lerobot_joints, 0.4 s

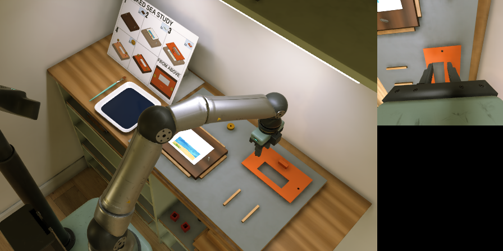R joints -5 30 -26 82 14 72 -113, 588 -124 104, 0 0 -100, 100 0 0, 35. Torso joints 345. Base. Camera -104 -497 1203, 42 44 -79, 73 -69 0
{"j1.pos": -5.0, "j2.pos": 29.9, "j3.pos": -26.4, "j4.pos": 82.0, "j5.pos": 13.7, "j6.pos": 71.5, "j7.pos": -112.7, "grip.pos": 32, "t1.pos": 345.4, "forward.pos": 0.0, "left.pos": 0.0, "turn_left.pos": 0.0}

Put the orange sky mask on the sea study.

{"j1.pos": 3.8, "j2.pos": 39.3, "j3.pos": -24.8, "j4.pos": 67.6, "j5.pos": 16.0, "j6.pos": 76.3, "j7.pos": -117.4, "grip.pos": 32, "t1.pos": 345.5, "forward.pos": 0.0, "left.pos": -0.1, "turn_left.pos": 0.0}
